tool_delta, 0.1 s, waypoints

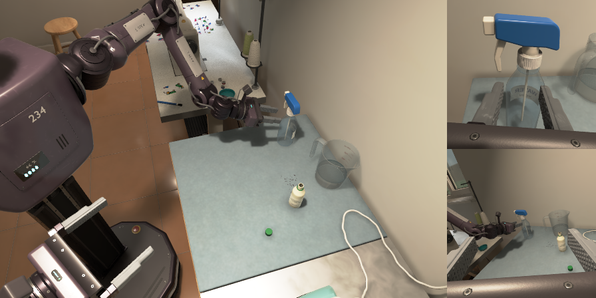R -172 450 202, 64 8 76, 74 18 -64, 110. L 185 726 762, 95 30 12, 12 1 -99, 43. Camera 867, -1 77 64, 100 1 0

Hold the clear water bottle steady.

R500500501 L470484503473496508540
